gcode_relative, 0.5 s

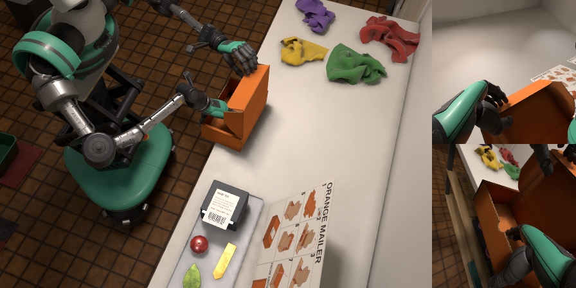R 525 -23 819, 0 -7 -100, 84 55 -4, 96, tips 16 -8 123, 21 106 124, 4 107 125, -12 107 122, -28 104 102. L 589 76 999, 73 -48 -49, -46 18 -87, 29, tips 15 -24 124, 21 -68 125, 4 -68 125, -13 -71 122, -28 -66 109. Base. Camera 818 -864 2073, -18 51 -84, 94 34 0

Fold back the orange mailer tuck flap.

T1 G91 G1 X0.0 Y0.0 Z0.0 A0.0 B0.0 C0.0 S84.4
T2 G91 G1 X10.5 Y-4.7 Z-28.4 A1.6 B4.2 C0.2 S46.2
T2 M100 (thumb) -0.2 -0.8 0.5
T2 M100 (index) -0.4 -1.8 0.1
T2 M100 (middle) 0.2 -7.7 -0.7
T2 M100 (ring) 0.5 -9.8 -1.8
T2 M100 (little) 0.9 -4.4 0.1
